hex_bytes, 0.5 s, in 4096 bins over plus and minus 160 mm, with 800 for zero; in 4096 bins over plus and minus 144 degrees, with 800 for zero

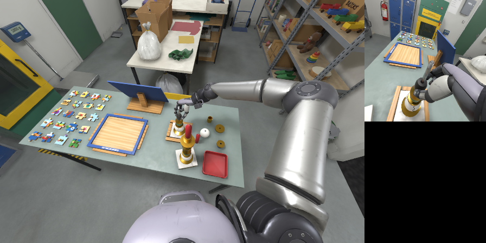R -16 511 371, -30 87 -40, -80 0 60, 14, tips 13 20 105, 13 56 106, 6 37 61, -9 34 54. Base. Head -5 57. Camera 679, 0 84 55, 100 0 0

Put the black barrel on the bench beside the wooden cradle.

90080663C800800800FFF7FC8247FB7FD7F28018018017DC8008017DC800800800800800
